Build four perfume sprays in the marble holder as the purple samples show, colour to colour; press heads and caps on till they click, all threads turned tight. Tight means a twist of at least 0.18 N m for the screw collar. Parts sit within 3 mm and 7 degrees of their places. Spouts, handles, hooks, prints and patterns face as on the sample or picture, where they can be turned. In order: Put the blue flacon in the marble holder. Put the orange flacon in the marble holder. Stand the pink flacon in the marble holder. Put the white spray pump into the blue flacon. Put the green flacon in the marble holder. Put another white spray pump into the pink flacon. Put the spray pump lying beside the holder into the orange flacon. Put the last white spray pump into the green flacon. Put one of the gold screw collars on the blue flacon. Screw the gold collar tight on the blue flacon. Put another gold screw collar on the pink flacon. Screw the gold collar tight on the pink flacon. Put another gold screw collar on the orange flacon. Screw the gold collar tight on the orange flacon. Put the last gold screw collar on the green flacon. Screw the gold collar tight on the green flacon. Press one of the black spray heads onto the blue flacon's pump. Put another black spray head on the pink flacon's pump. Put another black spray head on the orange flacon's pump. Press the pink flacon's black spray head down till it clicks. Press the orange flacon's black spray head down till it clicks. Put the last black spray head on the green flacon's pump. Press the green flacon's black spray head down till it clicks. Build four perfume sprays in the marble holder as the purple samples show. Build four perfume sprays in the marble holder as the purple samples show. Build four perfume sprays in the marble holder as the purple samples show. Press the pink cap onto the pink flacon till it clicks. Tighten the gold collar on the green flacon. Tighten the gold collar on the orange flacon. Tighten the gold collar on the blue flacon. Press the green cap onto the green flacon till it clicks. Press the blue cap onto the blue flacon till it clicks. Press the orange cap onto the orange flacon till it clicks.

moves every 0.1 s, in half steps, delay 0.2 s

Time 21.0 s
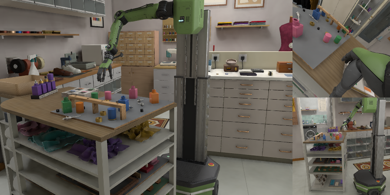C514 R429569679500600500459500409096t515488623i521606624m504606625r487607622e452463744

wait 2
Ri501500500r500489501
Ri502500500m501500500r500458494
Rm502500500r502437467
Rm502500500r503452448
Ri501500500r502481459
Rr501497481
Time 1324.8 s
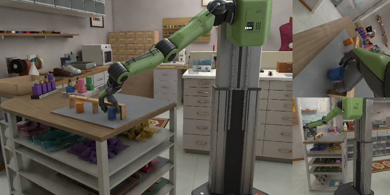C514 R459581527522593529418502557057t515511624i523583626m506583626r490540566e522517544

Rt500504500i500497500m500495500
Rt500512500i500489500m500488500
Rt500512500i500489500m500488500
Rt500511500i500487500m500489500
Rt500499500i500493500
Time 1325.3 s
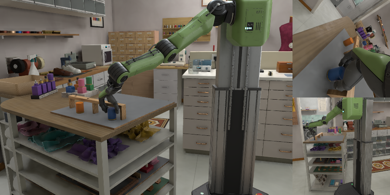C514 R459581527522593529418502557041t515519625i523576626m506574626r490540566e522517544

Rt500503499i500497499m500498499
Rt501512497i500496498m500497498r500500498
Rt502520495i499494497m500496497r500500497
Ri499492498m500494498r500500497
Rt502517496i499490498m500492497r500500497
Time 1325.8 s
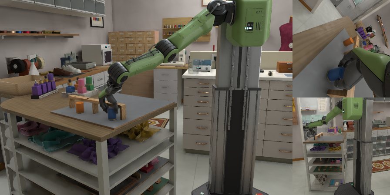C514 R459581527522593529418502557034t515521624i524571626m506569625r490540564e522517544

Ri499489498r500500497
Rr500500497
Rr500501497
R482508477
R477500470498496499500
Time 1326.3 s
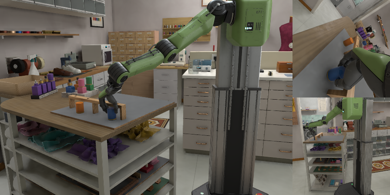C514 R459581527522593529418502557033t515523624i524571625m506569625r490540559e522517544

R470490462497492498500r500501498
R467476457496490499500
R464460453496492499500
R467442457
R472428463
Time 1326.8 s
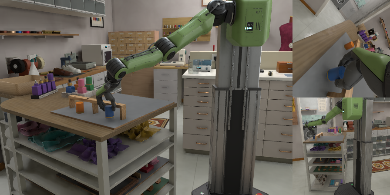C514 R456576523521594527415504552033t515522624i524571625m506569625r490542556e521515543

R477422470504500501500
R482422473504502501500
R484426477
R484432477503502500500
R486440478503502500500
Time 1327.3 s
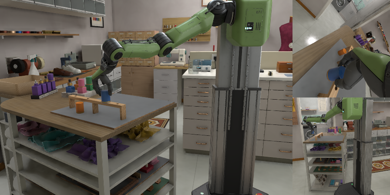C514 R454556521521594528414504551033t515522624i524571625m506569625r490542556e518510544

R486450478
R486472478
R484490477
hold
hold
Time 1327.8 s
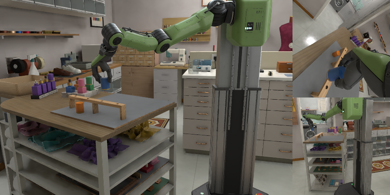C514 R455544521521594528415503552033t515522624i524571625m506569625r490542556e515506545

hold
B496500503
B490500510
B482500519
B475499527
R489498478 B467499534
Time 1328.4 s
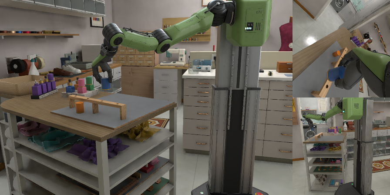C514 R456544520521594529414503551033t515522624i524571625m506569625r490542556e516506546

B461499540
B454498545
R486502475 B448497553
B443497559
R489500473 B438496563
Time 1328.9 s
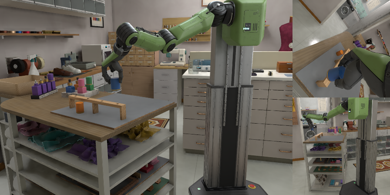C514 R468544516516594531408503538033t515522624i524571625m506569625r490542556e523506549

B434496567
B430495571
B427495574
B426494577
R492492497 B424494577
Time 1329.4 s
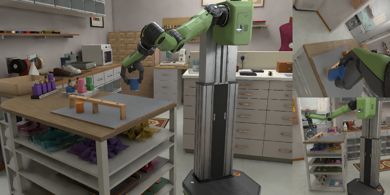C514 R489545511508593535401503515033t515522624i524571625m506569625r490542556e534506557

B423494577
B422494576
R500502497500498500500t503517496m500492498r500501499 B424494577
B427494575
B430495572
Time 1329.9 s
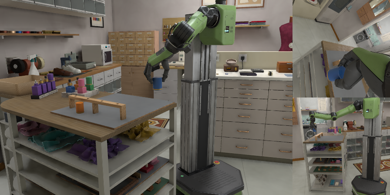C514 R514543512498594535401503487033t515523624i524571625m506569625r490542556e544504570

B432495569
B435495565
B439496562
B445496554
R501504496 B451497548
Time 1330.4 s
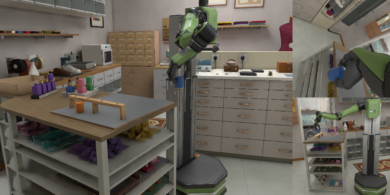C514 R537543520489594534408503462033t516522624i524571625m507569625r490543555e551504584

B457497542
R500500500 B464498533
B471498526
R500500497500502500500 B478499517
R500502497t500517496 B485499511
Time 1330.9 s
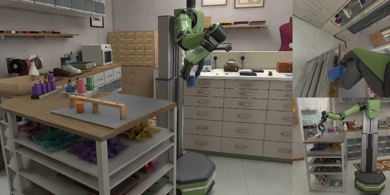C514 R550544528483593532415503447033t516522624i524571625m507569625r490543555e553504594

B492499504
B498499498
B501499492
B501499485
B500499477
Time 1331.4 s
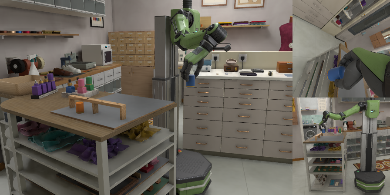C514 R549544530483593531416503446033t515522624i524571625m507569625r490543555e551504597

R497498500 B500499466
R494498501 B500499457
B500499449
R498500499 B499499443
B500499436
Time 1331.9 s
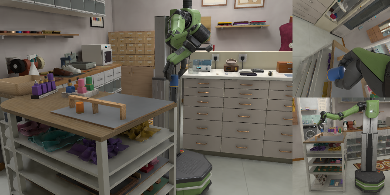C514 R528544532487593533410503456033t515522624i524571625m507569625r490543555e539504599

B500499430
B500499425
R499500502 B499499421
B499499417
B499499414
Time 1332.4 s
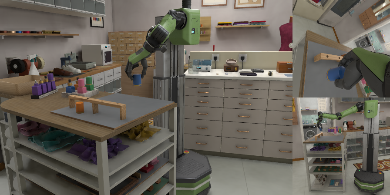C514 R483544545495593535402503478033t515522624i524571625m507569625r490543555e512504607

R499498502 B499499412
B499499411
B498499411
B498499413
B499499414
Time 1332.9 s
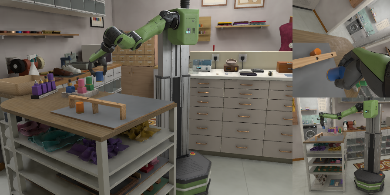C514 R433544578506593535400503509033t515522624i524571625m507569625r490543555e480504627

B499498416
B499498421
Rt502517497 B498498425
B498498430
B498498436
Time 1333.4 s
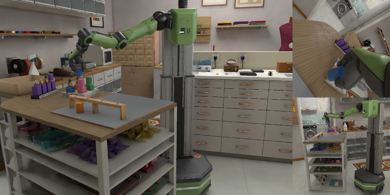C514 R397544622516593532407503538033t515522624i524571625m507569625r490543555e456504655

R503500500 B499498442
B499498450
R504500498 B498498458
R504498498 B498498466
B498498473
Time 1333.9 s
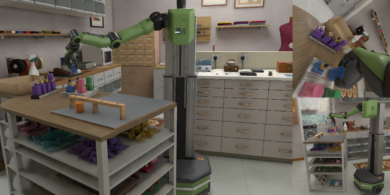C514 R380544658522593528417503556033t515522625i524571625m507569625r490543555e444504680

B499498481
R501500498 B499498491
R503500495
hold
hold
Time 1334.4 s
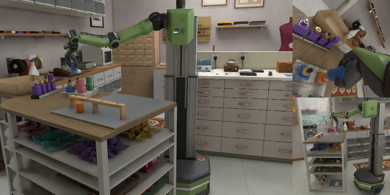C514 R376544671524593526422503562033t515522625i524571625m507569625r490543555e441504691

hold
hold
R496502495500494500500 B500500500
R494504488500486500500
R491506481500476500500t503518496m499493498
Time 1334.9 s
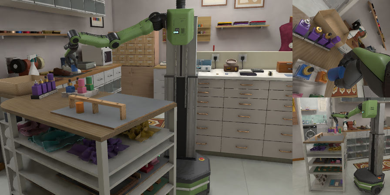C514 R377544670524593526421503562033t515522625i524571625m507569625r490543555e441504691

R490506476500472500500
R489508473500468500500
R488510472502466501500
R488512475502468501500
R490514476502472501500
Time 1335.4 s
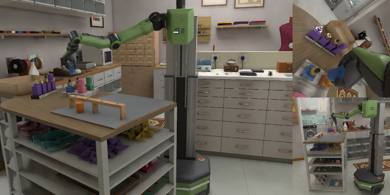C514 R374546665518593531409503542033t517522625i524571625m506569625r490543555e442506691

R493516478502476501500t501518495
R494518481502478501500
R496518485502484501500
R498516489500488500500
R499510494
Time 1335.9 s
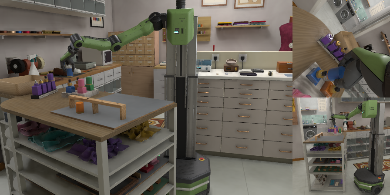C514 R371550660509593536402502520033t516522624i524571626m506569625r490543555e443509691

R500504497499498502500
R500500500
Rt500517496i498489498m501494498
hold
hold
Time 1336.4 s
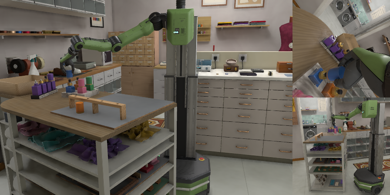C514 R371552659507593536401501517033t516522624i524571626m506569625r490543555e444510691

R501504496497502500500
R500510493496504499500
R502516494
R500520497497500500500
R501522498
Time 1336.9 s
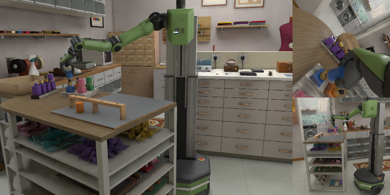C514 R371553658508593534402502518033t515522624i524571626m507569625r490543555e444510690

R500522500500498500500
R500518500
R500516500500498500500
R501512498500498500500
R503512500
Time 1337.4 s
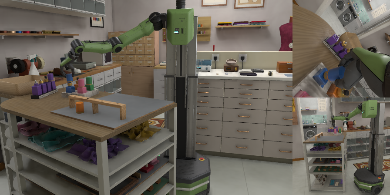C514 R371559658508594534402502517033t515522624i524571626m507569625r490543555e445511690

R502510501500498500500
R500510500
R500510500
hold
hold
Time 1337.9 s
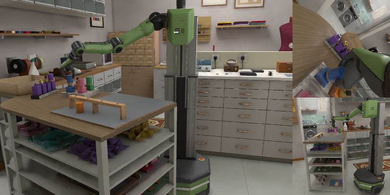C514 R371561658507594534401502516033t515522624i523571626m507569625r490543555e445512690

Rt503517496m499493498
hold
hold
R500506500500498500500
R500512500
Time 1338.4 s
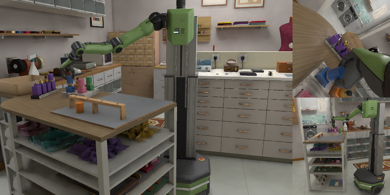C514 R371562658507594534401502516033t516522624i523571626m506569625r490543555e446513690

R500514500500498500500
R501510498500498500500
R501508498500498500500
R500506500
R500504500
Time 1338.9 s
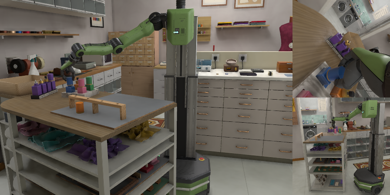C514 R371564658507594534401502514033t516522624i523571626m506569625r490543555e446513690

Rt500517496
hold
hold
R502502501
R502506501
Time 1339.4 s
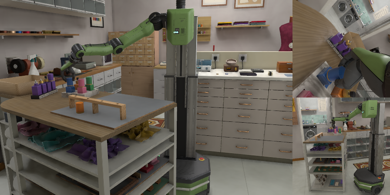C514 R371565658507594534401502514033t515522624i523571626m506569625r490543555e446514690

R502508501
R502508501
R503510502
R503514502
R503516502
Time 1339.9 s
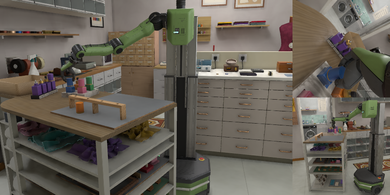C514 R371566658506594534401502514033t515522624i523571626m506569625r490543555e446514690

R502518504
R502518504
hold
hold
R501520498500498497500t504526493i499485496m500489497r500500501
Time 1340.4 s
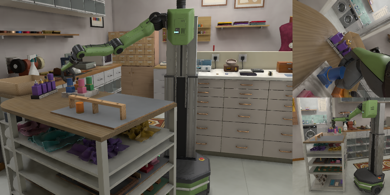C514 R371566658506594534401501514033t514523624i523571626m506569625r490543555e446514690

R500524497498498499500t505534488i498481494m500485494
R500526497i498481494
R501528498500500497500t506534488m500485495
R500528500t505534488m499484494
hold
hold
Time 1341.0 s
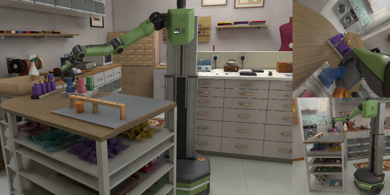C514 R371567658505594532401501513032t513523624i523570625m506568624r490543556e446514689

hold
R501520498
R500514497
R500510497
R500504497
R500498497
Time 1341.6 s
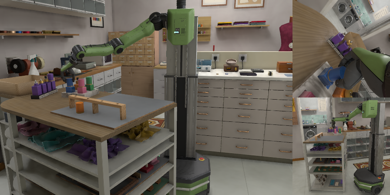C514 R370567658506594532401501513032t513522624i523570625m505568624r490543556e446514689

R500494497
hold
R500496500500500500500
hold
hold
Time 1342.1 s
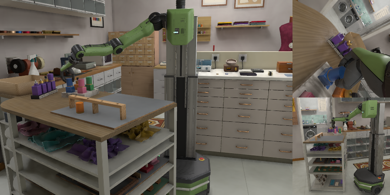C514 R370566657506594533401502513032t514522624i523570625m505568624r490543556e446514689

hold
R501498498t502527492i499486497m500489496
Rt501509498i500495499m500496499
Rt500499500i500501500m500501500
Rt500498500i499502500m500502500
Rt500497500i499503500m500503500
Rt500497500i500504500m500504500
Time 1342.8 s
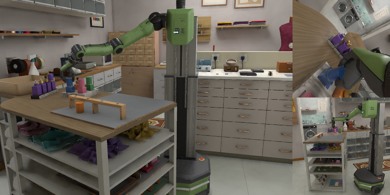C514 R370566657506594533401502513034t514521624i524571625m505569625r490543556e446514689

Rt500492500i500508500m500509500r500498504
Rt501494500i500506500m501508500r500497506
Rt501497500r500498507
Rr500499505
Rt500501500r500500503
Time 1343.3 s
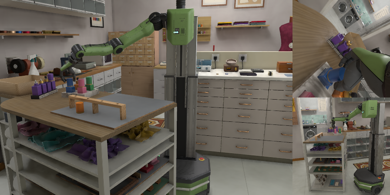C514 R370566657506594533401502513051t514513624i523579625m505578625r490541560e446514689

Rr500500502
Rm500500501
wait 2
R500486500t500498500i500503500m500503500
R500472500502502501500
R500456500t500498500
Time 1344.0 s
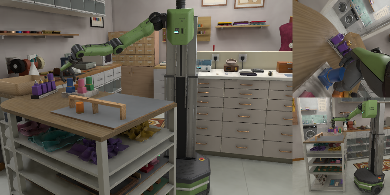C514 R370566657506594533401502513052t515513624i523580625m506580626r490540566e446514689

R502452501502504501500
R502450501
R502458501502502501500
R502474501
hold
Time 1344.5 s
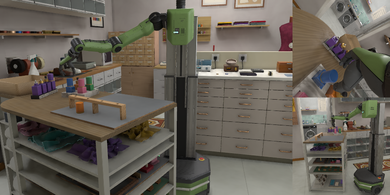C514 R370555657506594534401501516056t515512624i523583625m506583626r490540566e445511690

hold
R500500500
hold
B500500505
B500500514
B500500526
R502500497 B500500537
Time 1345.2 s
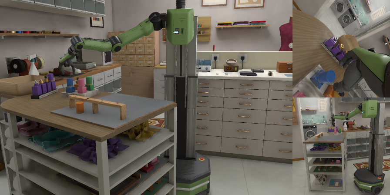C514 R370553657506594535401500515056t515512624i523583625m506583626r490540566e444510690

R503500495 B500500547
B500500555
R504498498 B500500563
B500500570
B500500576
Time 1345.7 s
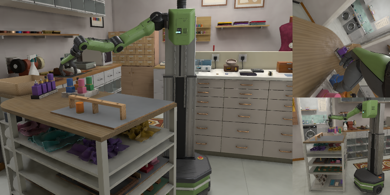C514 R381553631501594535400501502056t515512624i523583625m506583626r490540566e450510674

B500500580
B500500583
R503500500 B500500585
B500500586
B500500585
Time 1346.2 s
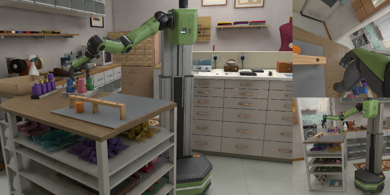C514 R412553586492594534403501475056t515512624i523583625m506583626r490540566e466510646

B500500583
B500500579
R500498500 B500500574
B500500567
B501500559
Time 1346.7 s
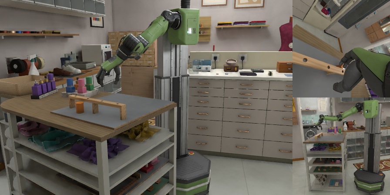C514 R458553548482594530415501448056t515512624i523583625m506583626r490540566e492510621

R497500500 B501500551
B500500541
B500500531
R497498500 B500500520
B500500510
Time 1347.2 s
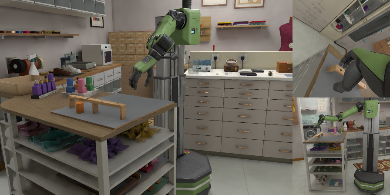C514 R495553531476594526427500432056t515512624i523583625m506583626r490540566e514510609

R496500499 B504500502
R497500500 B515500499
B528500499
B541500500
B551500500
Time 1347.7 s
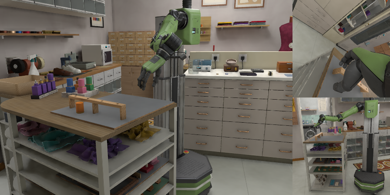C514 R502552528476594525429500429056t515512624i523583625m506583626r490540566e520510606

B560500500
B564500499
B568500499
B569500499
B567500499
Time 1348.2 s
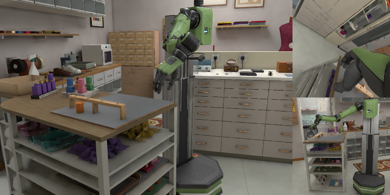C514 R521553508476594525429500429056t515511624i523583625m506583626r490540566e537510587

B562500499
B554500500
B545500500
B534500500
B521500499
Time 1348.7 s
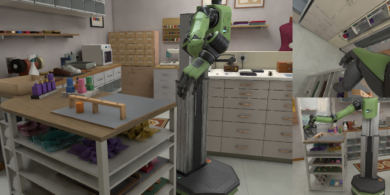C514 R543553484475594525429501430056t515511624i523583625m506583626r490540566e559510563

B509500499
B504500496
B506500490
B511500481
B516499474
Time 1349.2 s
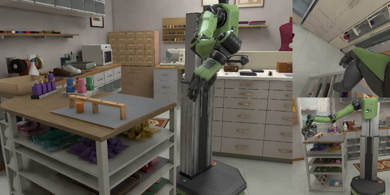C514 R549553477476594525429500430056t515511624i523583625m506583626r490540566e566510556

R501504496 B520499467
B525499462
B529499456
B533498449
R501500498 B537498442
